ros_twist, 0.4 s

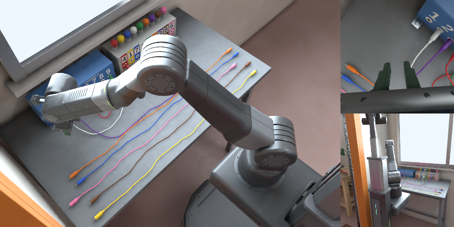R 604 370 893, 13 12 -98, 70 -72 0, 24. Base. Camera -32 518 1847, 38 -38 -84, -71 -71 0

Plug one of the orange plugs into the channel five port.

twist: {linear: {x: -0.113, y: 0.079, z: -0.015}, angular: {x: 0.01, y: 0.01, z: 0.72}}
gripper: {position: 0.024}
cmd_vel: {linear: {x: 0.000, y: 0.000}, angular: {z: 0.000}}
